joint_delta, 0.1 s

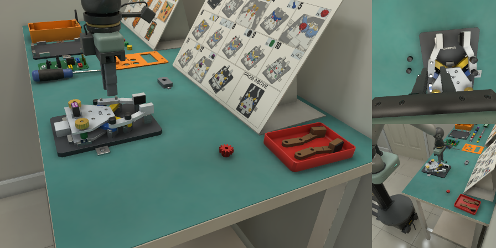R joints -17 34 10 95 -6 52 29, 538 225 72, 0 0 -100, 0 -100 0, 24. Torso joints 489. Camera 410 -401 363, 38 77 -52, 90 -43 3

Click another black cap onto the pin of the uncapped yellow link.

R458546499441495512539500
